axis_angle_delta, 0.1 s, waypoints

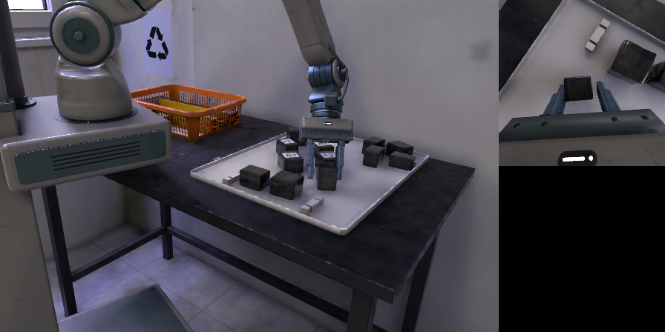R 444 -301 35, -30 -38 -87, -80 60 1, 49. Base. Camera -158 -853 379, 54 75 -38, 82 -58 3

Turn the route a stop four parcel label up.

position: 0.3 0.2 -0.1; rotation: -0.82 0.57 0.00 15.8
base: 0.0 0.0 0.0
